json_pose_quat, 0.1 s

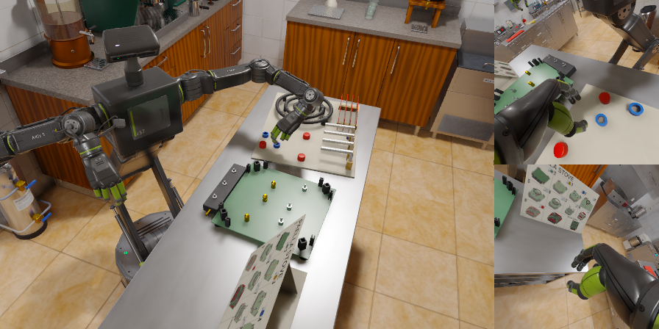R 439 -287 1166, 0 0 -100, 100 0 0, 28, tips 16 25 124, 24 69 125, 7 69 125, -10 41 66, -22 39 60. L 357 454 993, -23 0 -97, 0 100 0, 44, tips 15 -17 124, 24 -76 125, 6 -76 125, -10 -40 66, -22 -39 60. Base. Camera 1245 -494 1948, -57 49 -65, 63 77 3
{"right": {"position": [0.439, -0.287, 1.166], "rotation": [0.001, -0.709, -0.706, 0.000], "gripper": 0.028, "thumb": [0.016, 0.025, 0.124], "index": [0.024, 0.069, 0.125], "middle": [0.007, 0.069, 0.125], "ring": [-0.010, 0.041, 0.066], "little": [-0.022, 0.039, 0.060]}, "left": {"position": [0.357, 0.454, 0.993], "rotation": [0.117, -0.002, -0.993, 0.001], "gripper": 0.044, "thumb": [0.015, -0.017, 0.124], "index": [0.024, -0.076, 0.125], "middle": [0.006, -0.076, 0.125], "ring": [-0.010, -0.040, 0.066], "little": [-0.022, -0.039, 0.060]}, "base": [0.000, 0.000, 0.000]}

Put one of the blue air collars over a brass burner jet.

{"right": {"position": [0.439, -0.286, 1.166], "middle": [0.006, 0.069, 0.125], "little": [-0.021, 0.039, 0.060]}, "left": {"position": [0.337, 0.474, 0.976], "rotation": [0.128, 0.046, -0.991, 0.007], "ring": [-0.010, -0.040, 0.065], "little": [-0.021, -0.039, 0.060]}}
